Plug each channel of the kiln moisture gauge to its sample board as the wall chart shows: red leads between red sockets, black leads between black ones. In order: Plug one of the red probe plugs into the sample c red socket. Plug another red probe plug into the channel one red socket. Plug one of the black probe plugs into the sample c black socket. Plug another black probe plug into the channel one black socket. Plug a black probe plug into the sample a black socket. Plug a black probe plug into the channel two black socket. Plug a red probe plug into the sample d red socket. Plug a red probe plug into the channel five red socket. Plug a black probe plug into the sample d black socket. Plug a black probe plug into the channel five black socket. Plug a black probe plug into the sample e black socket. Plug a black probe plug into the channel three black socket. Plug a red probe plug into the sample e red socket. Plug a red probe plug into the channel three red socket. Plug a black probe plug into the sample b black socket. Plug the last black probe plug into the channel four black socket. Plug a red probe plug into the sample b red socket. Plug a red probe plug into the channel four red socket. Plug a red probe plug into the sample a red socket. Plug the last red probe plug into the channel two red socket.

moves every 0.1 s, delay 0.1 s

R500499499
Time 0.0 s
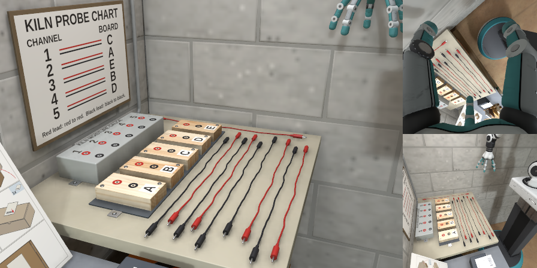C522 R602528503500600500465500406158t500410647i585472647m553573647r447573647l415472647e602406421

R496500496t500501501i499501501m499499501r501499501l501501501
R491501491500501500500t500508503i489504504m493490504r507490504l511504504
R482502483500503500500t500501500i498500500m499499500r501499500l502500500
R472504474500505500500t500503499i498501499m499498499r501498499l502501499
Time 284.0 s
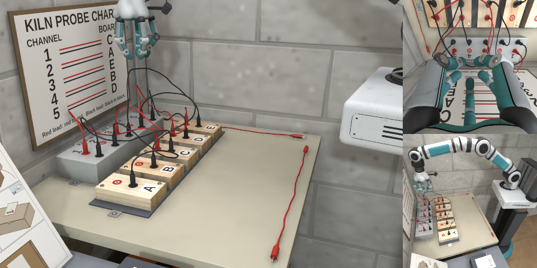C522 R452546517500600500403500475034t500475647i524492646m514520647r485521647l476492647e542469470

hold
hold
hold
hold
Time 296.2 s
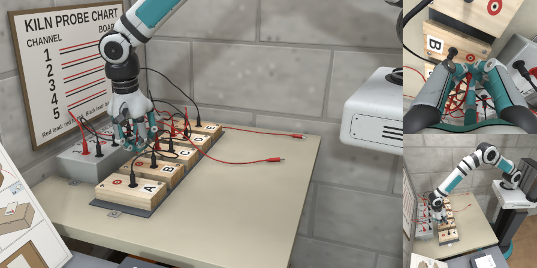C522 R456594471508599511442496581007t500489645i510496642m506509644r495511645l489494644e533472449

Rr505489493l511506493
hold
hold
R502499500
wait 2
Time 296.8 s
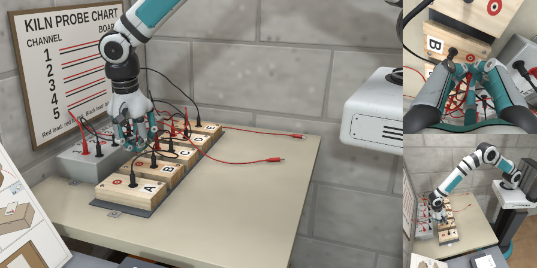C522 R456595471508599511442496581007t500489645i510496642m506509644r495511645l489494645e533472449

Rt500510494i493503495m492489491r506487491l513507491
R502500500t500516490i485505489m487482484r511480484l521510484
R502502499t500517489i484505488m487481483r512479483l522511483
R502503499
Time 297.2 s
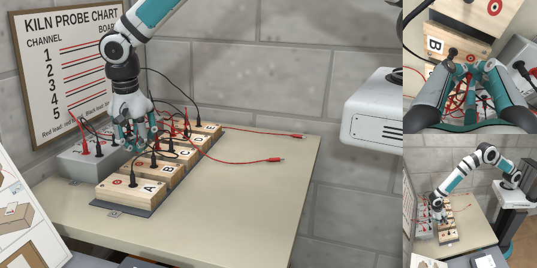C522 R457595470508599511442496581006t500489645i510497641m506508644r495511644l489494644e533472449

R502503499501500501500
R502504498
R501504498501500501500
R501504499
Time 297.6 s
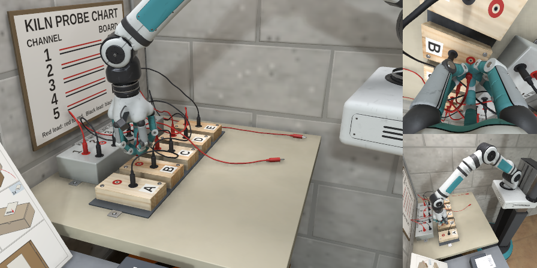C522 R457597470507599511442495581006t500489645i509497641m506508644r496511644l490494644e532472449

R502504500
R502504500
R501504500
R501504500
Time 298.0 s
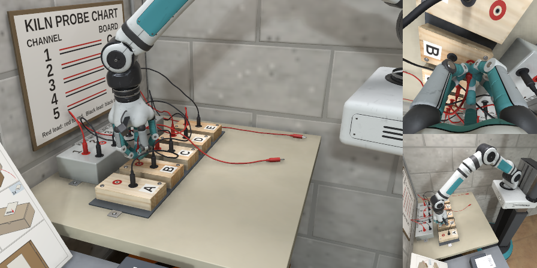C522 R457599469507599512442494581006t500489645i509497641m506508644r496511644l489494644e532473449

R501505500
R502506501t500519487i482507486m484479480r512477481l525511480
R502507501t500521484i479508482m482476476r514474476l528512475
R502506500t500524482i475508479m480474473r517471472l531513472
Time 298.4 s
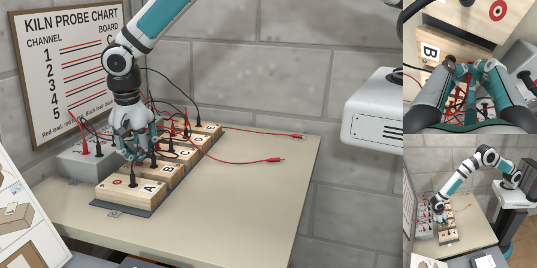C522 R457601470507599512442494581006t500490645i509497641m506508644r496511644l489494644e531475449

R502508500
R502509500
R502511500
R502509500
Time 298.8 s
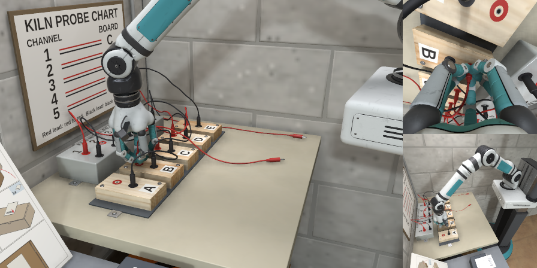C522 R457602470507599512442494581005t500490644i509497641m506508643r496511644l490494644e530476449

R502510500
hold
hold
R502508500t500521484i478507482m482476476r516474475l528512476
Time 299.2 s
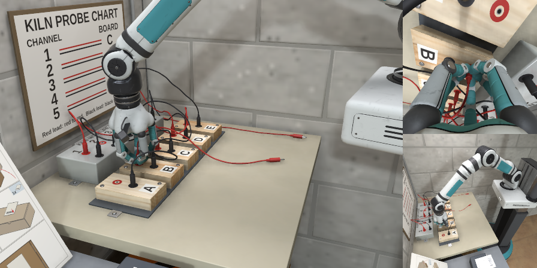C522 R457603470506599512442494581005t500490644i508497641m506508643r495511644l490494644e530476449

R502506500t500509493i490503493m491488489r508485488l515508488
R502504500t500492500i507498503m503505500r495502499l496501499
R502503500t500485503i515496506m509512503r490509503l487498503
R502502500t500484503i517495506m510514504r489510503l486498503
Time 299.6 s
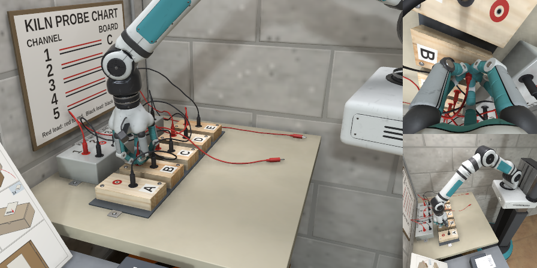C522 R456603470507599512442494581011t500486644i511496642m507510643r494512643l487494643e530476449

R502498500t500489503i511497504m507510503r492509503l489498503
R503496500t500492503i508498503m503504501r497503501l496499501
R502490500t500495502i506498502
R502476501499500501500t500498501i505498502m500499500r501499500l501500500
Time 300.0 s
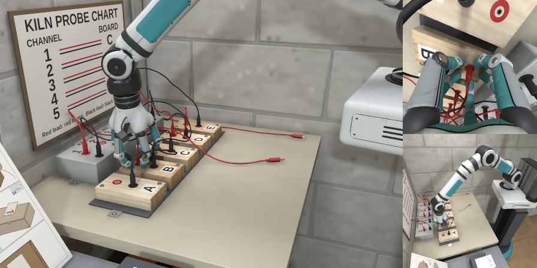C522 R457602469507599512442494581037t500473647i523492646m515521646r484521647l475492646e530476449

R502461501498500501500t500502499i501500500
R502448501496500502500t500503499i498501500
R501439500495500502500
R502434501495500502500
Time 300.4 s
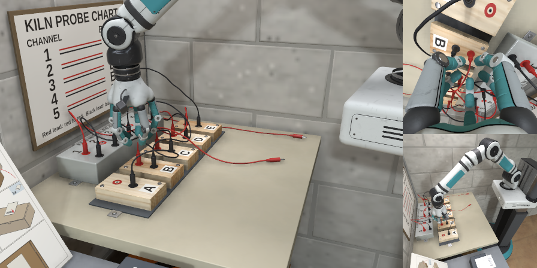C522 R457580469504600507442496581035t500474647i525492647m515520646r485520646l476492646e539463449

R504435502495500503500
R514446504496501502500
R527461507497502501500
R542480512498503501500
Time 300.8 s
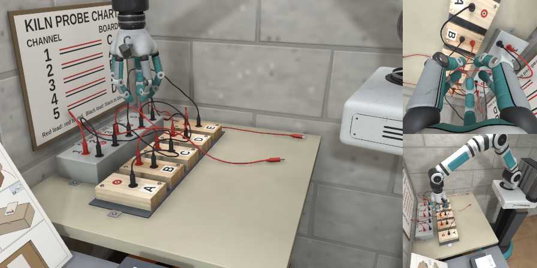C522 R461559470500600502443499582035t500475646i524492647m515520646r485520646l476492646e549453449

R554497515499503500500
R559512516499503499500
R558522515500504499500
R555531514500504500500
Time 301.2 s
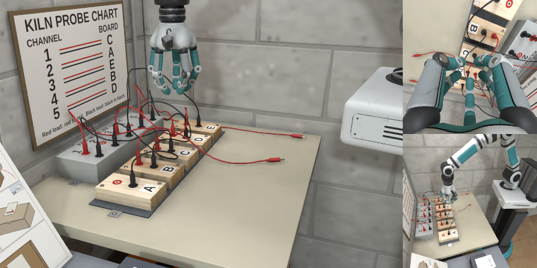C522 R484560477500600500447500585035t500475646i524492647m515520646r485520646l476492646e564443450

R553536513500503500500
R554536514500503499500
R556534515500504499500
R557531515500504500500
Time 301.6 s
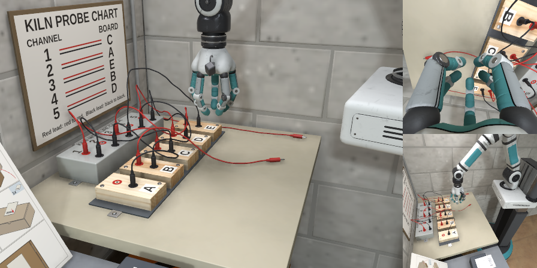C522 R510577483500600500452501588035t500475646i524492647m515520646r485520646l476492646e572440453

R558530515501503500500
R558530515501503500500
R556530514500503500500
R549528512500503500500
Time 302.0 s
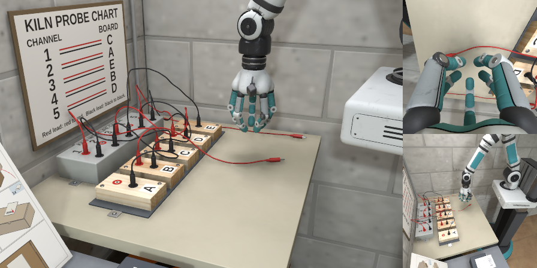C522 R532589489500600500456500590035t500475646i524492647m515520646r485520646l476492646e575439457

R539526510501503499500
R525520506
R512513502
R504506501500500500500
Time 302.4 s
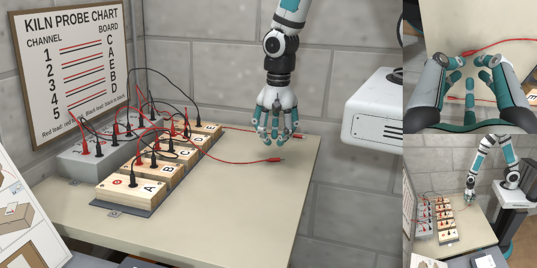C522 R546599492500600500459500591035t500475646i524492647m515520646r485520646l476492646e574442466

hold
hold
hold
hold
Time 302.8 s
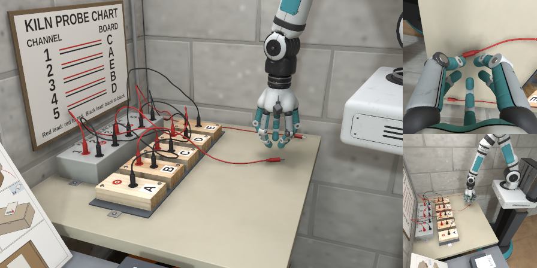C522 R546600493500600500459500591035t500475646i524492647m515520646r485520646l476492646e574443467

hold
R501500500
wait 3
R500504497
R499510495
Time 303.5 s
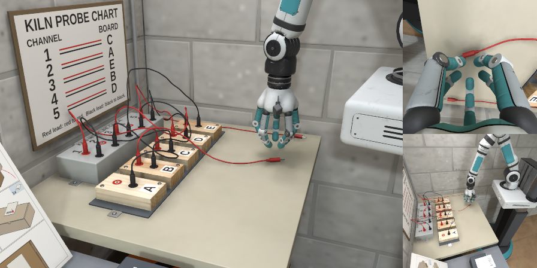C522 R546601493500600500459500591035t500475646i524492647m515520646r485520646l476492646e573443467

R499514493
R499516492
R500515493
R500513495
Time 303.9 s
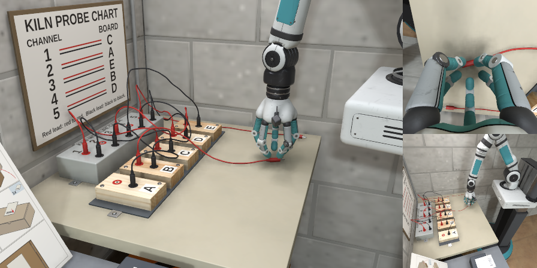C522 R545608489501600500459500591035t500475646i524492647m515520646r485520646l476492646e568447470

R501510498
R501508499
R500507500
R499508500l499500502
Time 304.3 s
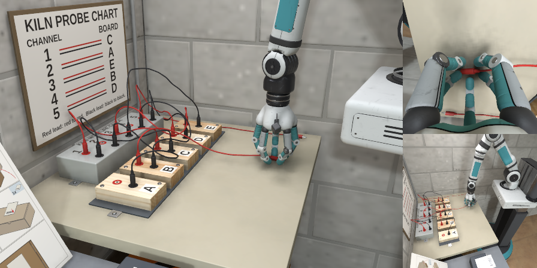C522 R546611489501600500459501591035t500475646i524492647m515520646r485520646l477493644e565450472

hold
R498507500t500501500i497501500m499499500r501499500l494498504
R498507500500500499500t500505500i494502499m497496500r503496500l494498503
R498507500500500497500t500508500i491503499m495494500r505493500
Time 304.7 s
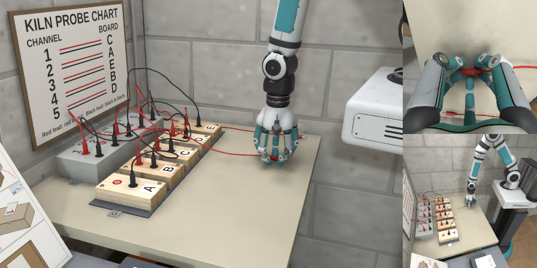C522 R546611489503600500459501591032t500476647i521493647m514519646r486519647l478493643e564451472

R498507500500500497500t500510500i495502500m494492500r506492500l493498504
R499508500500500496500t500505500i496501500m497497500r503496500l493498503
R501508499500500495500t500505500i501500500m498497500r503496500l494499503
R502508499501500496500t500501499i498501499m499499499r502498498l498500502
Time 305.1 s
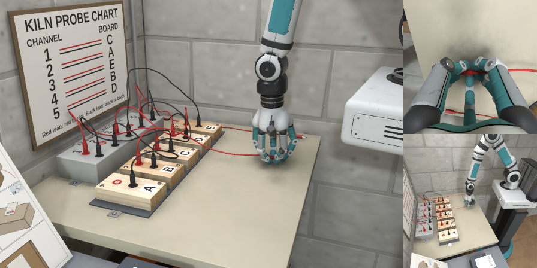C522 R545612489510600501459503591014t500485647i515494645m508513645r491512647l472490645e561452471

R503508500500500497500t500506496i492504496m496493496r506492494l508503498
Rt500511493i485506491m491487491r510486489l516506493
Rt500514492i482507488m489484488r512484487l521507491
Ri483506489m490485489r511485488
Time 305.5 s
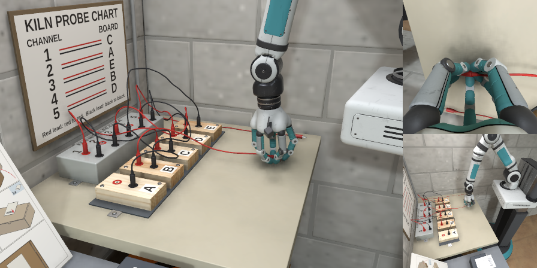C522 R546612489514599501459505591004t500489644i509497642m506507642r494508643l473492643e560453471

Rt500510494l518505493
Ri487504491m492489491
hold
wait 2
R497501500500500504500
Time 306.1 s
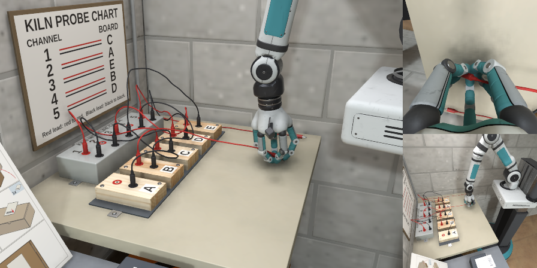C522 R546612489514599501459505591003t500490644i509497642m505507642r494508643l474492643e560453471

R495497500500499505500
R491490499500497506500
R488483498499495507500
R482477497498488506500
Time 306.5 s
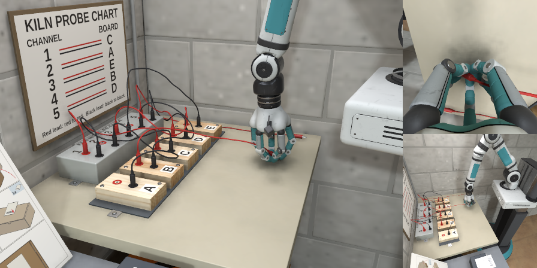C522 R543611489509600501457503590003t500490644i509497642m505507642r494508643l476492644e562451470

R477476497498481506500
R477482498499475504500
R482491498499470502500
R485497498499467501500
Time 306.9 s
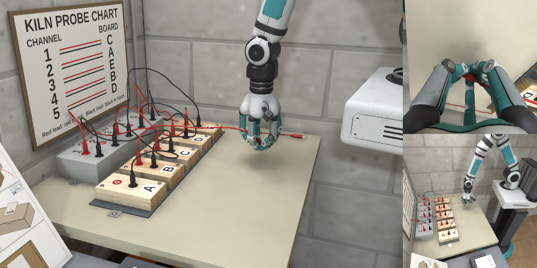C522 R533601487501600501430500572003t500490644i509497642m505507642r494508643l476492644e566445464

R486499499500466501500
R487500498500466500500
R487500498500466500500
R487500498500465500500
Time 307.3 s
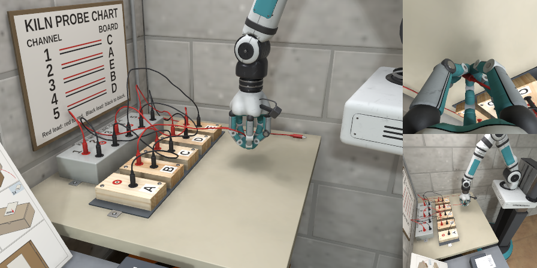C522 R527601487501600500406500534003t500490644i509497642m505507642r494508643l476492644e564446463

R486500498500465501500
R487500498499466501500
R487500499500466500500
R487500499500465500500
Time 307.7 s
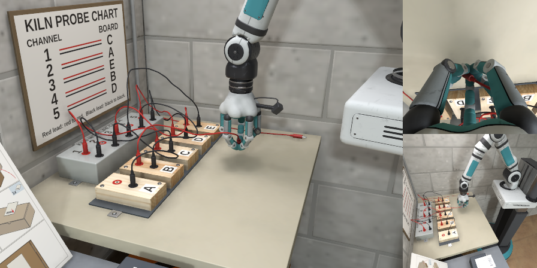C522 R519601486500600500403500476003t500490644i509497642m505507642r494508643l476492644e560448462

R487500498500465500500
R487500498500466500500
R487500498500466500500
R487500498500465501500
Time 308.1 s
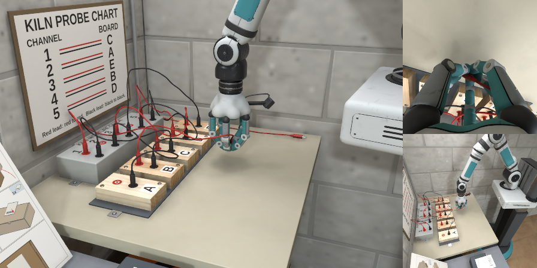C522 R513602485501600500429501430003t500490644i509497642m505507642r494508643l476492644e557450462

R486499499500465501500
R487499499500466500500
R487501499500468500500
R486503501500475500500
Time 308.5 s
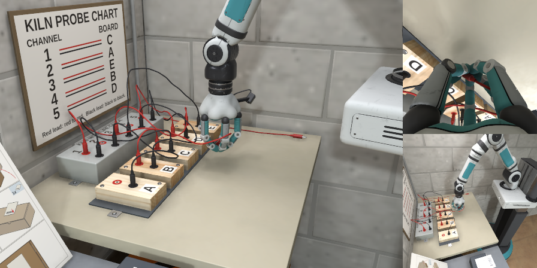C522 R507602484500600500467500405003t500490644i509497642m505507642r494508643l476492644e555452461

R484505503500484501500
R486504504500492501500
R489502505
R491499505
